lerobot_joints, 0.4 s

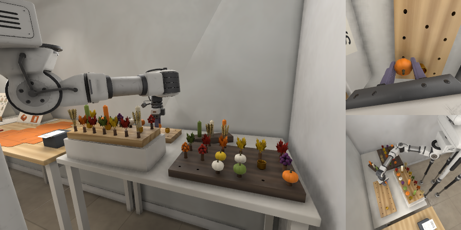R joints 26 90 -97 83 -89 83 -64, 800 158 80, -1 0 -100, 85 52 -1, 40. Torso joints 675. Base. Camera 117 -538 382, 74 63 -23, 64 -77 -5
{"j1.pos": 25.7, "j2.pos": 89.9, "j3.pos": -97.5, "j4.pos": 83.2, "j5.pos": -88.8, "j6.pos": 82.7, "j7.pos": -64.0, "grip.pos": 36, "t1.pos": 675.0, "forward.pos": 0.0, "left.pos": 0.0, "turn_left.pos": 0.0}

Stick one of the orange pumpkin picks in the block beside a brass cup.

{"j1.pos": 25.7, "j2.pos": 89.1, "j3.pos": -98.2, "j4.pos": 83.0, "j5.pos": -89.5, "j6.pos": 81.9, "j7.pos": -64.1, "grip.pos": 30, "t1.pos": 675.0, "forward.pos": 0.0, "left.pos": -0.2, "turn_left.pos": 0.0}
